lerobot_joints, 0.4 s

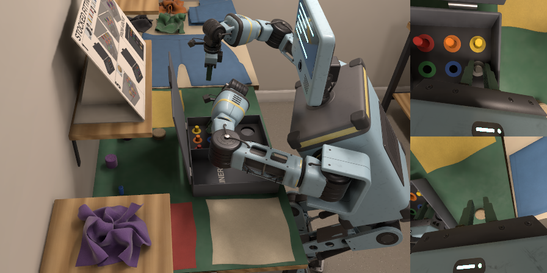R joints 143 43 -90 86 -80 100 -148, 586 -268 141, 6 1 -100, 20 -98 0, 22. L joints 129 0 -90 92 68 -94 98, 531 -71 33, 43 6 -90, 13 -99 0, 22. Torso joints 260. Base. Camera 284 1167 1126, 15 -73 -67, -97 -24 3
{"right_j1.pos": 143.2, "right_j2.pos": 43.0, "right_j3.pos": -89.9, "right_j4.pos": 85.9, "right_j5.pos": -79.9, "right_j6.pos": 99.9, "right_j7.pos": -147.5, "right_grip.pos": 20, "left_j1.pos": 129.5, "left_j2.pos": 0.5, "left_j3.pos": -89.5, "left_j4.pos": 92.0, "left_j5.pos": 68.3, "left_j6.pos": -94.3, "left_j7.pos": 97.9, "left_grip.pos": 20, "t1.pos": 260.5, "forward.pos": 0.0, "left.pos": 0.0, "turn_left.pos": 0.0}

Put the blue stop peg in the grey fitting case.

{"right_j1.pos": 143.3, "right_j2.pos": 43.0, "right_j3.pos": -89.9, "right_j4.pos": 86.0, "right_j5.pos": -79.9, "right_j6.pos": 99.9, "right_j7.pos": -147.5, "right_grip.pos": 20, "left_j1.pos": 130.7, "left_j2.pos": 0.4, "left_j3.pos": -88.1, "left_j4.pos": 91.7, "left_j5.pos": 69.5, "left_j6.pos": -95.6, "left_j7.pos": 97.2, "left_grip.pos": 20, "t1.pos": 260.5, "forward.pos": 0.1, "left.pos": -0.2, "turn_left.pos": 0.0}
